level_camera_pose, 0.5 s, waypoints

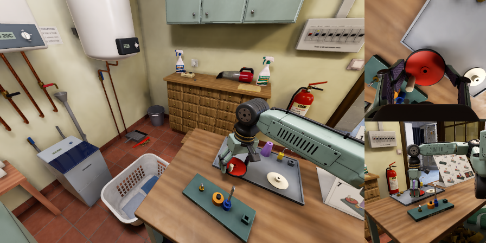R 207 450 351, 1 100 1, 99 -1 16, 91. Base. Camera 1354, 0 57 82, 100 0 0
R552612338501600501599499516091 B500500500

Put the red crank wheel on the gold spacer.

R529607326500600500570500428084
